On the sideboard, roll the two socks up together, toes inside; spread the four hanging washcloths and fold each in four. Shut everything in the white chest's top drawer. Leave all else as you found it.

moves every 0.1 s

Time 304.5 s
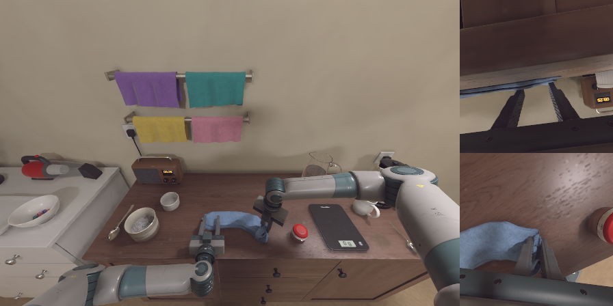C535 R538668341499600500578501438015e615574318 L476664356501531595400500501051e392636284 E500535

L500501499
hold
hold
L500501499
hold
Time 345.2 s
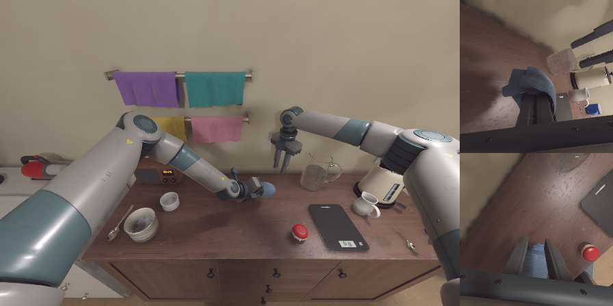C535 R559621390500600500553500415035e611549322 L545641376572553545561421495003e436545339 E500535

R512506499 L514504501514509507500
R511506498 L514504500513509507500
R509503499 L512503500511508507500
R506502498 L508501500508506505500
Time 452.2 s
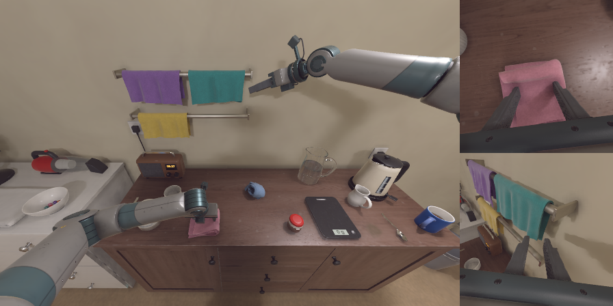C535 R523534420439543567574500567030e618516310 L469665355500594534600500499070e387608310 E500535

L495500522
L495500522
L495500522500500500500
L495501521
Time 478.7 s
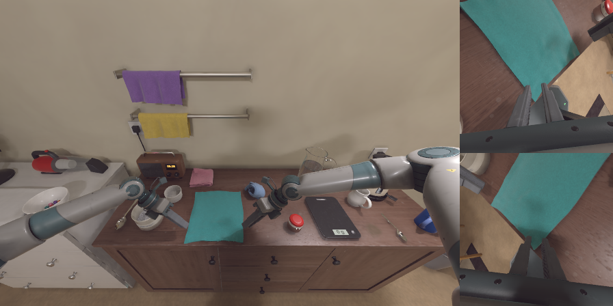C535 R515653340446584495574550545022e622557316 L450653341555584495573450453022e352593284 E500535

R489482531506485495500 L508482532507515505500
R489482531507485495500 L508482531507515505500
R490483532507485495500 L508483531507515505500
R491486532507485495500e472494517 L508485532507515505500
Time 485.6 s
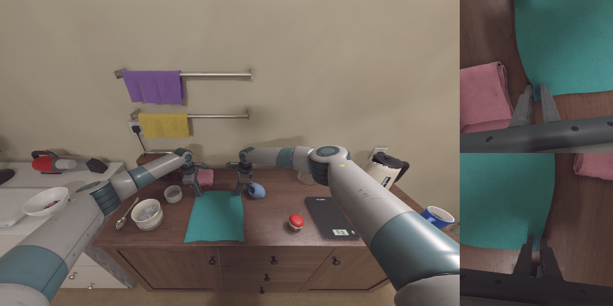C535 R509668395483599500501500600015e572569336 L456669394517598499499500400016e397592324 E500535

R501502499500500500497 L500504499501500500497
hold
R501501500500500500497 L500504499501500500497
hold
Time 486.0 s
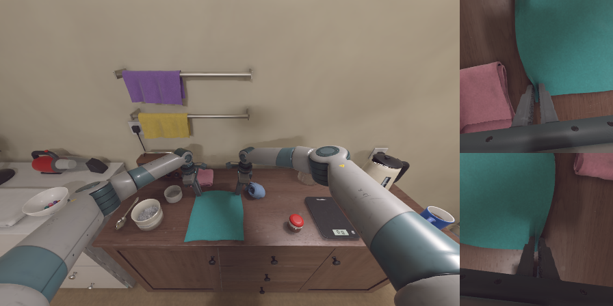C535 R509668395483599500501501600009e572569336 L456668394517598500498500400012e397592324 E500535

R501502500501500501497 L500504500500500500497
hold
L500504499500500500497
R500502499500500500500
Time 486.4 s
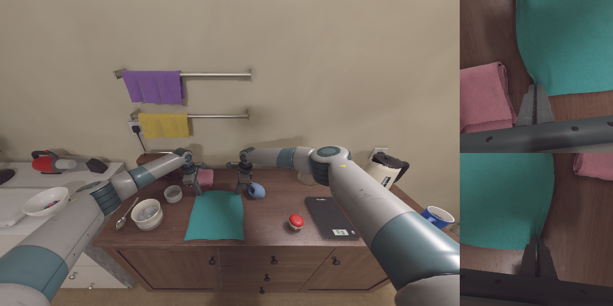C535 R509668395482598500501500600005e573569336 L456668394517598499498500400004e397592324 E500535

hold
R500501499500500500508
hold
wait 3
R501498497501500500506 L499500496501499500500
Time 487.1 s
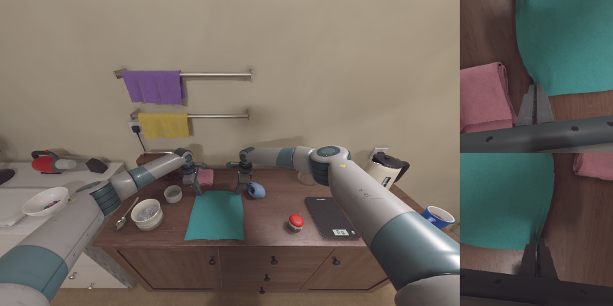C535 R509668395483598500501500600005e572569336 L456668394517599500498500400004e397592324 E500535

R501493494 L499495493502499500500
R501487489502500501500 L499489489503499499497
R500481486503500501500 L500483486503500499500
R501479484504500501500 L500480484503500499500
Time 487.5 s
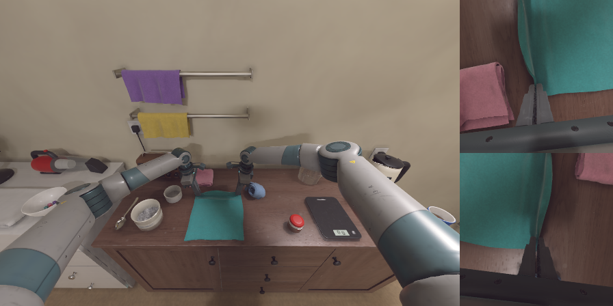C535 R509664391482598503501497600005e578564334 L456664390518598503499503400003e392591321 E500535

R500481482504499501500 L500481483504500499506
R501482482504499502500 L500482483504500499500
R500483482504500502500 L500483482504500498500
R501482482504500501500e514482497 L500483482504500498500
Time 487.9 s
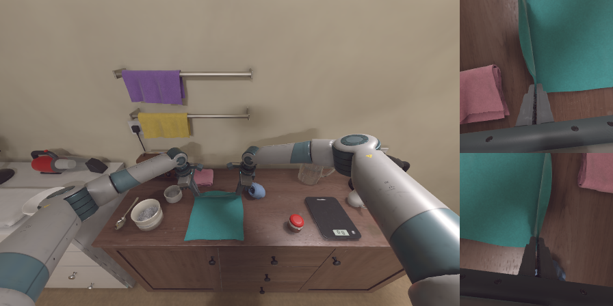C535 R509658385480598509501491600005e585558333 L455658384520598509499509400003e384590317 E500535

R500483481504500501500e513482497 L500483481504500499500
R500484481505500501500e512485497 L500484481505500499500
R500487479505500502500e513488496 L500487480505501499500
R501488479506499502500 L500488480506501498500
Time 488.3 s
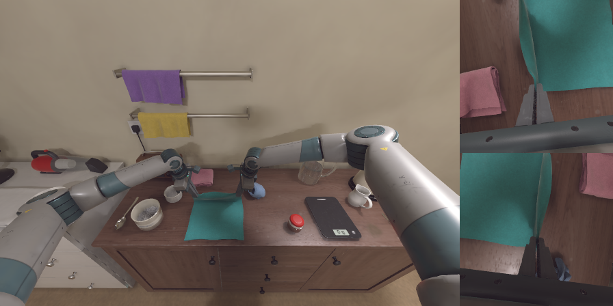C535 R509652378479597515501485599005e590551332 L455653378521597515499515401003e377589313 E500535

R501490477506499502500 L500491478506500498500
R501491477506499501500 L500491478507500498500
R500492477507500501500 L500491477507500499500
R500492478507500501500 L500492477507501499500
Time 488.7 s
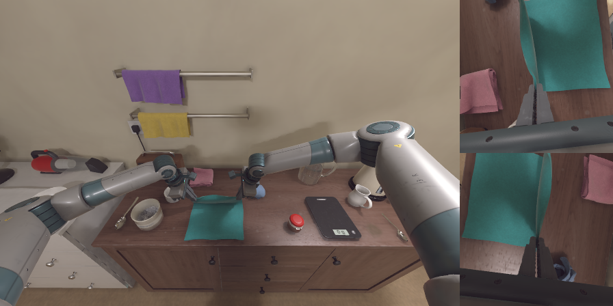C535 R509649371477595523501476597005e595547330 L455649370523594523500524403003e370589307 E500535

R501494477507500502500 L500493478507501499500
R501497477507499502500 L500496478507501498500
R501500477507499501500 L501499478507500498500
R501503477508499501500 L500503477508500499500
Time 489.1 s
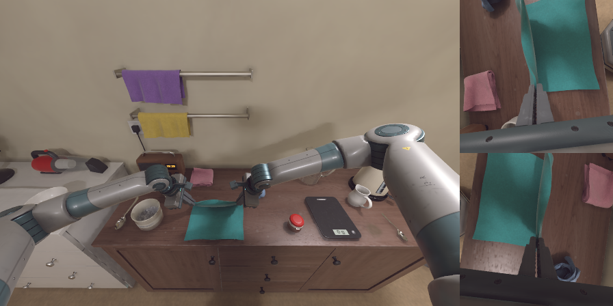C535 R509648363476592531501468595004e600548329 L455649363525591532500533405003e364590301 E500535

R500504478508500501500e506514498 L500505477508500499500
R500505478509500502500 L500505478508501499500
R501505477509500502500 L500505478508501499500
R501506477508499501500 L500506478508501499500
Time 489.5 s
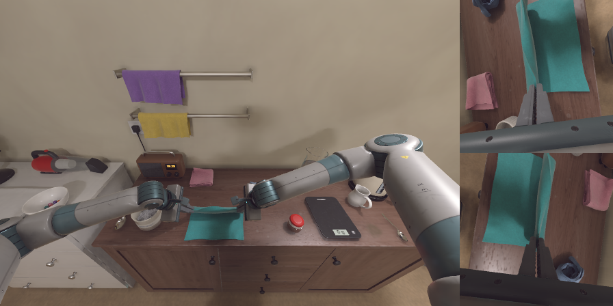C535 R509650355474587541501458591004e603555327 L455651355527587541500542409003e359593294 E500535

R501507478508499501500 L500507478508501499500
R500509480507499501500 L500509480508501499500
R500511481507500501500 L500511481507500499500
R500513481507500501500e501527497 L500513481507500499500
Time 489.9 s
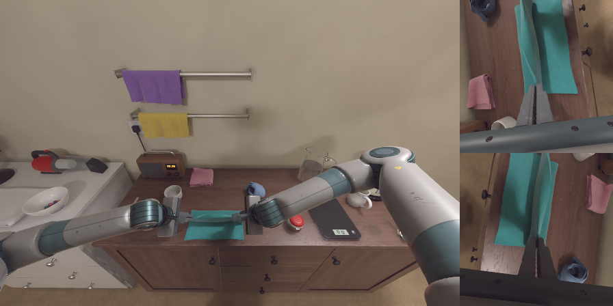C535 R508654348472583548501450587004e604563326 L454655348529583548500550414003e356597287 E500535

R501514481507500502500e499527496 L500513481506501499500
R501514481507499502500e500527495 L500514481506501499500
R501514481506499501500 L500514482506501499500
R501515482 L500516482
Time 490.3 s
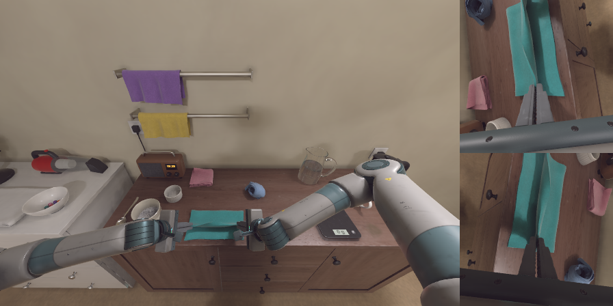C535 R508659342470579554501443582004e604573325 L454660342531579554499557418003e354601280 E500535

R501516483501500501500 L500516483501500499500e497505488
R501515486 L500514486
R501511490 L500510490
R501506494500499500500 L500506494
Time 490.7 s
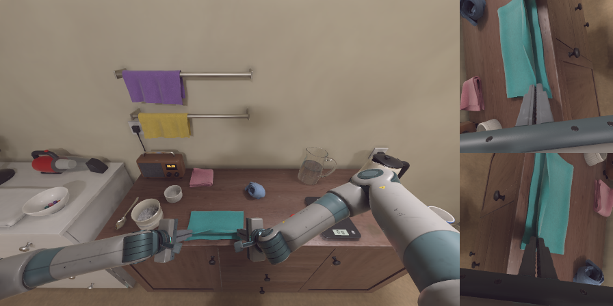C535 R508665337470578554501443582004e604580323 L454665337531578554500557418003e353604276 E500535

hold
hold
hold
R501496499500501500522 L500496499500500500523
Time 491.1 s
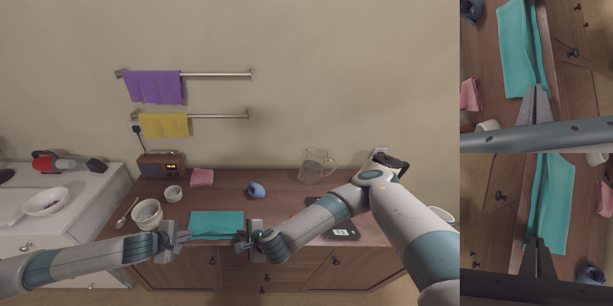C535 R508665337469578554501443582010e604581323 L454666337531578554500556417003e353604275 E500535

R501494499 L500494499
R500494499 L501494499
hold
hold
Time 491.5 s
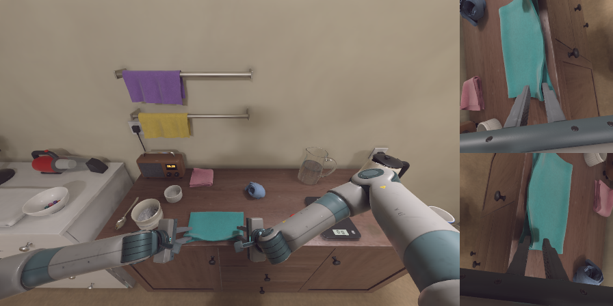C535 R508664337470579554501444583026e604580323 L454664337531578554500556417026e352603275 E500535

hold
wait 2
R502498496500499500500 L499498496
R503497493 L498497493501501500500
R505496489501499501500 L496495489
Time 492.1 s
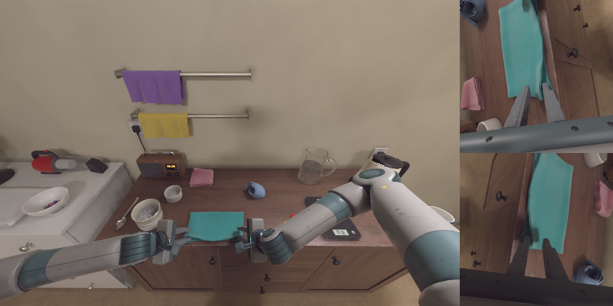C535 R509663336469578554501443582026e605580323 L453664336532578554500557418026e352603275 E500535

R506494486 L495494487501502499500
R507493486499499502500 L495492487499502498500
R508491488497498503500 L494490489497502497500
R509490491495497504500 L492489491495503497500
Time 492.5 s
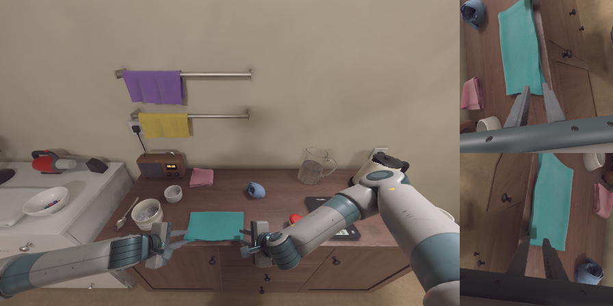C535 R511661331466578552501445583026e609580321 L451661332535578552499555417026e348599271 E500535

R509488492495497504500 L492488492495503496500
R507489494495498504500 L494489494495502496500
R505492495496498503500e512484496 L495492495496501497500
R503495497e507489498 L498495497
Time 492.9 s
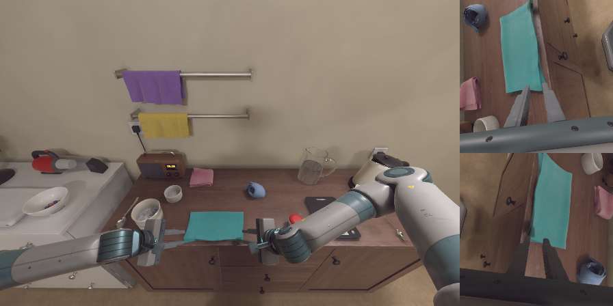C535 R513657330461580547501450586026e616574318 L449658330539580546499550414026e344592269 E500535

hold
hold
hold
R500497504499501499512 L500492505500500499504
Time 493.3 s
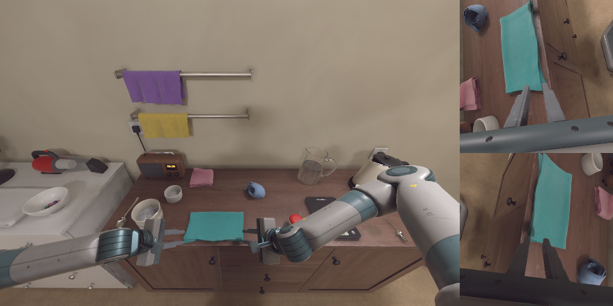C535 R514657329461580546500450587027e616573318 L449658330540580546499550413026e344591269 E500535

R500494509 L500483513500499498500
R498491517498501498500 L500472522499498496500
R498489521497502498500 L500466528499497495500
R496488522497502497500 L498462532499497495500
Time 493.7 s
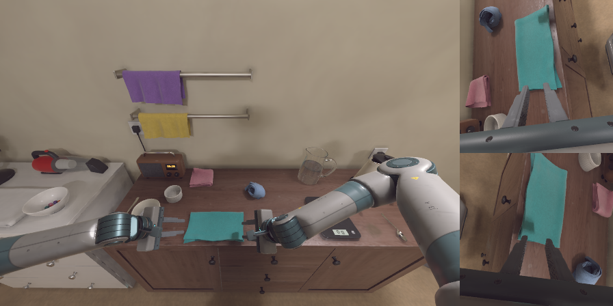C535 R513654336464582544501453588038e614568320 L448648338542578546504549413030e343587272 E500535

R494488520497503497500 L494462532499496495500
R491491515495507498500e478482514 L489465529499496494500
R488494510492512498500 L484471526499495493500
R485497506490516498500 L479473525499495492500
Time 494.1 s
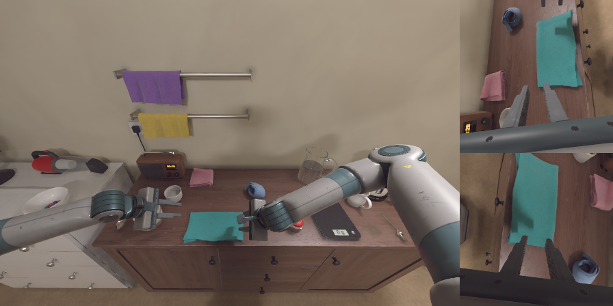C535 R509652341471586541509460591038e608561325 L444637349545576547512547412030e341581273 E500535

R482497504489518498500 L476474525499494491500
R481498504489519499500 L474473526499494491500
R481497503489519499500 L474473526499494491500
R481498503489518499500 L473473527499495492500
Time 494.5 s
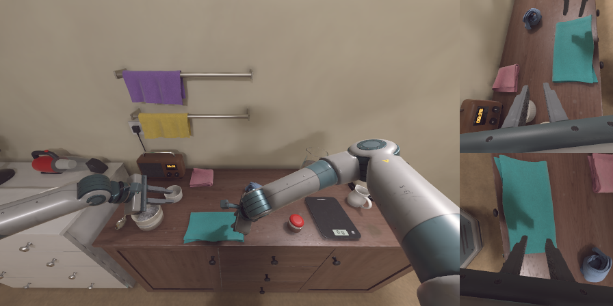C535 R502651343481592534530472591038e596560330 L435627358550571549524543413030e338574269 E500535

R480497503490518499500 L473473527499495492500
R480497503490518498500e466496511 L473473527499494492500
R480497502489518498500 L473473527498494491500e498491499
R480497502489518499500 L472472527498494491500
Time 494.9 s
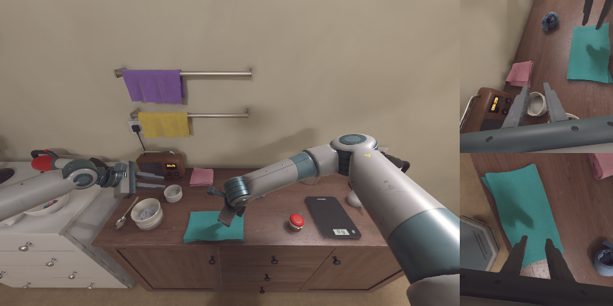C535 R496650344489596526548482586038e584558334 L426618367554568550533538414030e337569267 E500535

R479498502490518499500 L472472528499494491500
R479500501491519499500 L472475528499494492500
R477500501492519499500 L471477530499494491500
R475501501493520500500 L469478531499494491500
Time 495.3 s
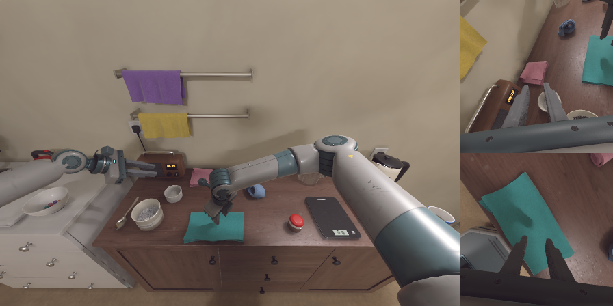C535 R487650345496599515569492572038e573560337 L414609380558562553544531416030e337568267 E500535

R474503501495520501500 L468480532498493490500
R474504501496520501500 L467480533498493490500
R474505501497519501500 L467481533498493490500
R474505501497519501500 L468481533499493491500
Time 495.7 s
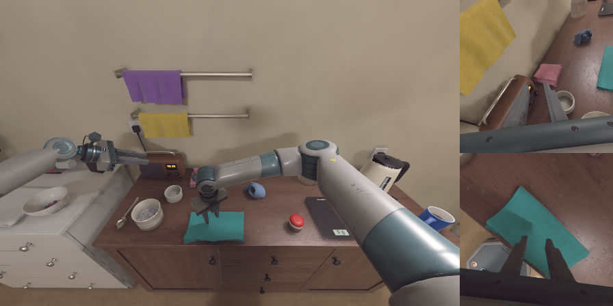C535 R477652346498599510585496553038e562564337 L402602392561556556554522419030e339569271 E500535

R473505500497519500500 L467481533499493491500
R473505500497520500500 L467482533499493491500
R473505501497520501500e468509497 L467482533498493491500e512503525
R473505500497520501500 L467482533498493491500e514502528
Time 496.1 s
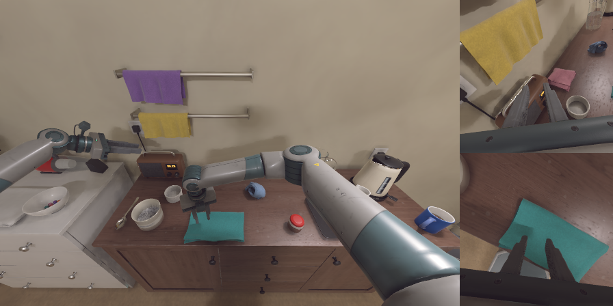C535 R467654347500600506595498530038e552568337 L390596405563550560563513423030e342571278 E500535

R474504501497519501500 L467481534498493490500e516500530
R473504500497519501500 L467482533499493490500
R474504500497519501500 L468482532499493491500
R478504500497516501500 L474484527499494493500
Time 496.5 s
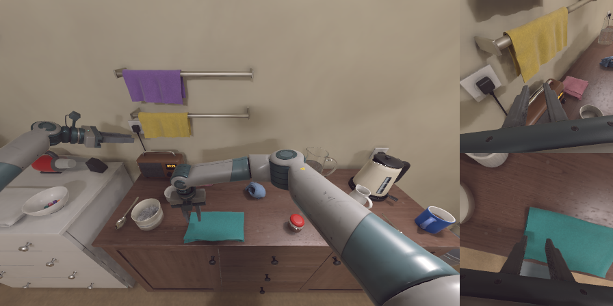C535 R457656347500600501600500507038e541571335 L378590417564544564570503428030e348570289 E500535

R484502500498512501500 L482488519499495495500
R492501500 L491493510
L497495503500498499500
R500499498
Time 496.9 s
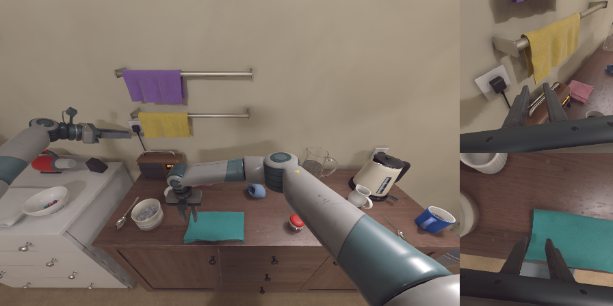C535 R454657348500600500600500499038e537573334 L374588421563542565572500430030e352569294 E500535

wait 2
L501499499
L501499499
R501501499500500499500
R501504499500500498500
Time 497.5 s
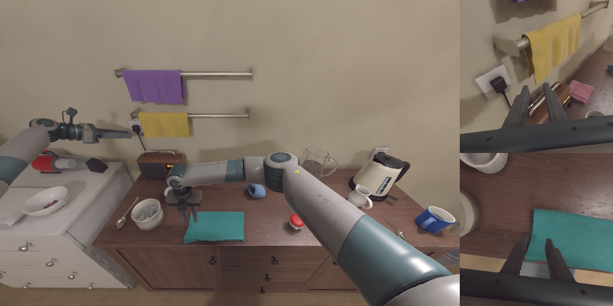C535 R454657347500600500600500499038e537573334 L374588421563542565572500431030e352569294 E500535

R501508499500500497500
R501512499500500496500
R502515499500500496500
R501516499501500496500
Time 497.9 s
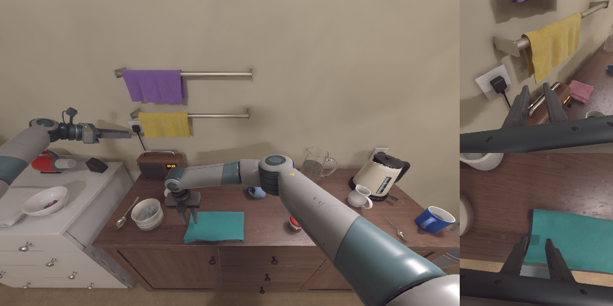C535 R454661347505600499600495499038e533575332 L374588421563542565572500431030e352569294 E500535

R501514499501500496500
R501511499501500497500
R501507499500500498500
hold
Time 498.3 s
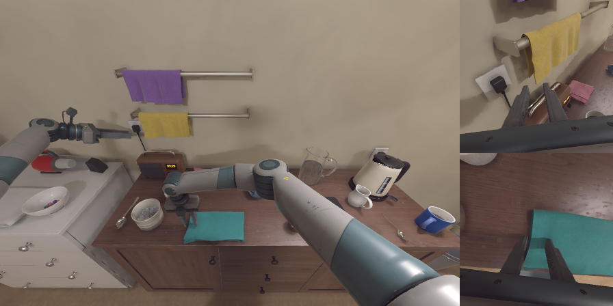C535 R454666347509600500600491499038e529578331 L374588421563542565572500431030e352569294 E500535

hold
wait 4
R502498500
hold
hold
